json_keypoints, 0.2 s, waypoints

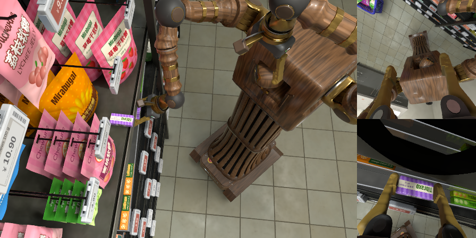R 556 -288 1157, 59 -52 -62, -65 -76 0, 79. L 299 7 1599, 0 0 -100, 0 -100 0, 100. Camera 715 194 2208, -24 -31 -92, -77 64 -1
{"right": {"points": [484.3, -226.4, 1230.6, 588.1, -250.9, 1156.5, 523.1, -325.8, 1156.7]}, "left": {"points": [299.2, 7.0, 1718.6, 299.3, -52.6, 1598.4, 299.1, 67.4, 1598.9]}}

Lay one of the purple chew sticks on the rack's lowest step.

{"right": {"points": [491.3, -232.6, 1216.7, 592.0, -260.6, 1142.7, 533.5, -328.3, 1142.8]}, "left": {"points": [298.9, 6.7, 1718.2, 299.1, -52.6, 1597.8, 298.8, 67.4, 1598.5]}}
